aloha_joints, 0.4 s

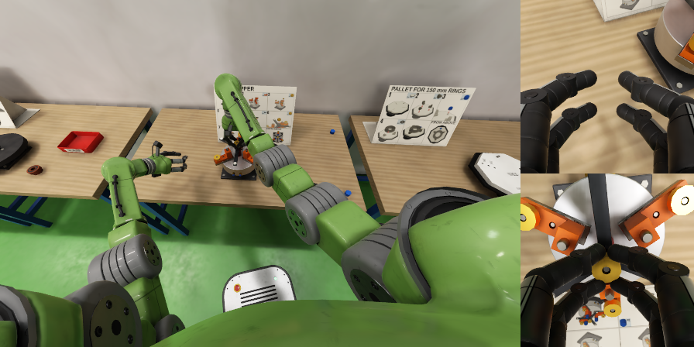R joints -16 54 12 44 55 -142 1, 662 -24 177, 0 0 -100, 33 94 1, 1, tips 19 -9 146, 18 8 145, -18 10 146, -18 -10 145. L joints 20 -16 97 9 67 -77 44, 641 230 141, 61 -46 -64, -60 -80 0, 19, tips 18 18 147, 18 -18 147, -18 -18 147, -18 18 146. Torso joints 758. Base. Camera 104 -13 742, 55 -12 -83, -21 -98 0
[0.351, -0.278, 1.690, 0.155, 1.170, -1.342, 0.764, 0.15, 0.018, 0.018, 0.147, 0.018, -0.018, 0.147, -0.018, -0.018, 0.147, -0.018, 0.018, 0.146, -0.287, 0.938, 0.217, 0.766, 0.967, -2.470, 0.014, 0.01, 0.019, -0.009, 0.146, 0.018, 0.008, 0.145, -0.018, 0.010, 0.146, -0.018, -0.010, 0.145, 0.758, 0.000, 0.000, 0.000]

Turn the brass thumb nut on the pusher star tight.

[0.351, -0.279, 1.689, 0.156, 1.170, -1.341, 0.762, 0.16, 0.018, 0.018, 0.147, 0.018, -0.018, 0.147, -0.018, -0.018, 0.146, -0.018, 0.018, 0.146, -0.289, 0.884, 0.369, 0.633, 0.915, -2.406, 0.850, 0.05, 0.018, -0.010, 0.146, 0.018, 0.011, 0.146, -0.018, 0.010, 0.145, -0.018, -0.010, 0.146, 0.759, 0.000, 0.000, -0.001]
